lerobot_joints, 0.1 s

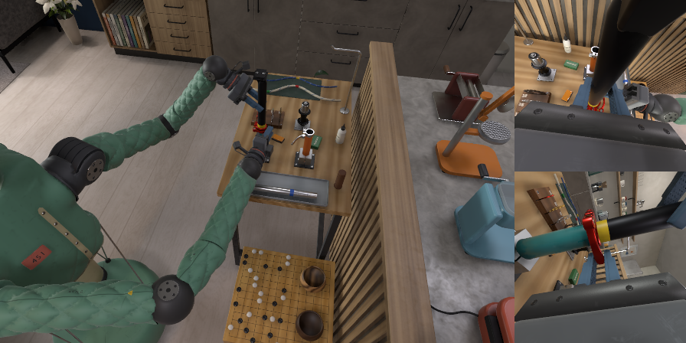R joints 85 -22 -96 72 -56 -8 -127, 564 709 168, 1 100 0, 0 0 100, 15. L joints -11 57 59 125 69 -89 -172, 521 722 278, 81 7 -58, 8 -100 0, 31. Torso joints 502. Camera 855 -146 1051, -23 58 -78, 93 38 0
{"right_j1.pos": 85.1, "right_j2.pos": -22.1, "right_j3.pos": -96.2, "right_j4.pos": 71.7, "right_j5.pos": -56.0, "right_j6.pos": -7.6, "right_j7.pos": -127.3, "right_grip.pos": 14, "left_j1.pos": -10.6, "left_j2.pos": 57.4, "left_j3.pos": 58.5, "left_j4.pos": 125.0, "left_j5.pos": 69.3, "left_j6.pos": -89.2, "left_j7.pos": -171.6, "left_grip.pos": 28, "t1.pos": 502.2}

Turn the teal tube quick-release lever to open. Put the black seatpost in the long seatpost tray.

{"right_j1.pos": 86.3, "right_j2.pos": -20.4, "right_j3.pos": -97.2, "right_j4.pos": 74.3, "right_j5.pos": -54.9, "right_j6.pos": -8.8, "right_j7.pos": -127.1, "right_grip.pos": 0, "left_j1.pos": -10.5, "left_j2.pos": 57.4, "left_j3.pos": 58.5, "left_j4.pos": 125.0, "left_j5.pos": 69.1, "left_j6.pos": -89.1, "left_j7.pos": -171.7, "left_grip.pos": 0, "t1.pos": 502.1}
